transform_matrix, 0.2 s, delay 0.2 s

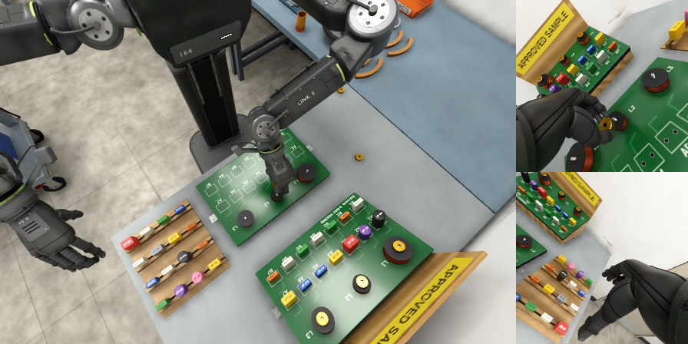R 455 -411 244, 0 0 -100, 99 14 0, 81, tips 13 -10 103, 18 89 104, 3 90 105, -11 90 102, -24 88 86. L 500 -4 66, -1 0 -100, -100 -1 1, 19, tips 13 -22 105, 20 -54 105, 4 -54 105, -9 -35 47, -18 -35 43. Base. Camera 658 -136 702, -32 15 -94, 48 88 -2
right matrix: -0.143 0.990 0.001 0.455 0.990 0.143 -0.001 -0.411 -0.001 0.000 -1.000 0.244; gripper: 0.081; thumb: 0.013 -0.010 0.103; index: 0.018 0.089 0.104; middle: 0.003 0.090 0.105; ring: -0.011 0.090 0.102; little: -0.024 0.088 0.086
left matrix: 0.013 -1.000 -0.009 0.500 -1.000 -0.013 0.005 -0.004 -0.005 0.009 -1.000 0.066; gripper: 0.019; thumb: 0.013 -0.022 0.105; index: 0.020 -0.054 0.105; middle: 0.004 -0.054 0.105; ring: -0.009 -0.035 0.047; little: -0.018 -0.035 0.043
base: 0.000 0.000 0.000

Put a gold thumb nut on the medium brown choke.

right matrix: -0.144 0.990 0.002 0.455 0.990 0.144 -0.001 -0.411 -0.001 0.001 -1.000 0.245
left matrix: 0.151 -0.988 -0.002 0.532 -0.988 -0.151 0.004 -0.106 -0.004 0.001 -1.000 0.065; gripper: 0.004; thumb: 0.014 -0.036 0.101; index: 0.019 -0.048 0.103; middle: 0.005 -0.046 0.102
